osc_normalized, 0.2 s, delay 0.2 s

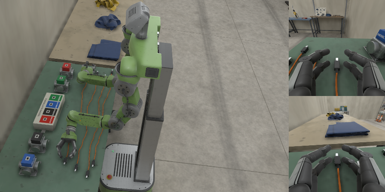R 405 -524 46, -7 -95 -30, -100 7 0, 26, tips 18 -22 146, 18 20 146, -18 20 146, -18 -21 146. L 400 363 49, 0 95 -30, 100 0 -1, 36, tips 18 26 147, 18 -26 147, -18 -26 147, -18 26 147. Base. Camera 73 1337 1502, -6 -73 -68, -99 -3 12

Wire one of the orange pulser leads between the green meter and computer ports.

[-0.001, 0.002, -0.042, 0.000, 0.000, 0.000, 0.53, 0.000, 0.000, 0.000, 0.000, 0.000, 0.000, 0.000, 0.000, 0.000, 0.000, 0.000, 0.000, 0.005, 0.001, -0.049, -0.007, -0.002, 0.002, 0.42, 0.000, 0.000, 0.000, 0.000, 0.000, 0.000, 0.000, 0.000, 0.000, 0.000, 0.000, 0.000, 0.000, 0.000, 0.000]
